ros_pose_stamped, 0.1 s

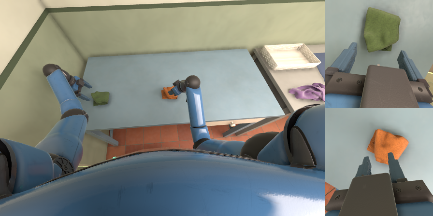R 545 -117 913, 41 32 -85, 61 -79 0, 40. L 591 450 898, 2 -29 -96, -100 -7 0, 94. Base. Camera 93 -6 1581, 44 -4 -90, -9 -100 0
right_pose: {position: {x: 0.5448, y: -0.1166, z: 0.9134}, orientation: {x: -0.911, y: -0.310, z: -0.256, w: 0.088}}
right_gripper: {position: 0.0404}
left_pose: {position: {x: 0.5910, y: 0.4496, z: 0.8983}, orientation: {x: 0.725, y: -0.673, z: 0.108, w: 0.101}}
left_gripper: {position: 0.0940}
base: {forward: 0.0000, left: 0.0000, turn_left: 0.000}

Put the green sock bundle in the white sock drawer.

left_pose: {position: {x: 0.5912, y: 0.4406, z: 0.8916}, orientation: {x: 0.725, y: -0.673, z: 0.108, w: 0.102}}
